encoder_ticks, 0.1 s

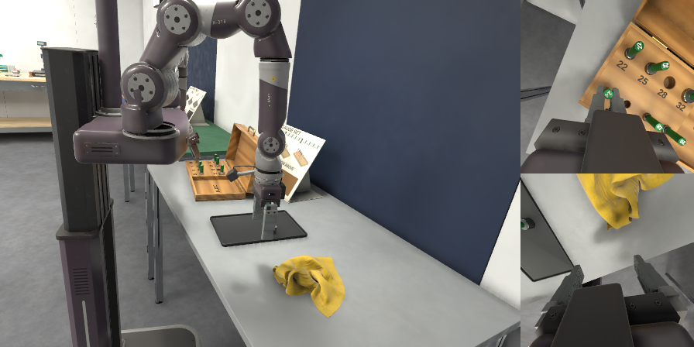R joints 16 28 40 108 1 4 -18, 337 -266 153, 0 0 -100, 1 -100 0, 94. L joints 81 61 22 89 -69 -21 18, 205 600 70, 37 20 -91, 47 -88 1, 14. Torso joints 903. Base. Camera 128 -992 562, 24 91 -34, 97 -22 9
2229,2367,2506,3273,2065,2098,1845,94,2965,2747,2297,3062,1267,1806,2250,14,903,0,0,2048

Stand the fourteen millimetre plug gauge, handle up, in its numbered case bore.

2229,2367,2506,3272,2065,2098,1845,94,2965,2757,2299,3053,1271,1802,2246,0,904,0,0,2048
